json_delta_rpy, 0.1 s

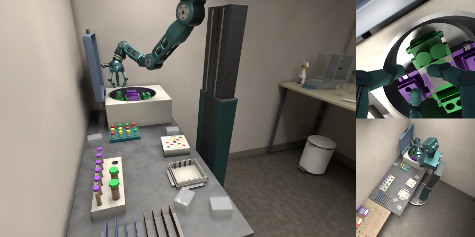R 383 -412 260, 0 0 -100, -90 -45 0, 40, tips 0 -28 152, 25 14 152, -24 14 152. Base. Camera 526 893 610, -37 -83 -42, -92 40 3

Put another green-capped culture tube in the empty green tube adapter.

{"arm": {"position": {"x": 1.3, "y": 28.4, "z": 0.3}, "rotation": {"roll": -0.2, "pitch": -0.6, "yaw": 1.1}}}
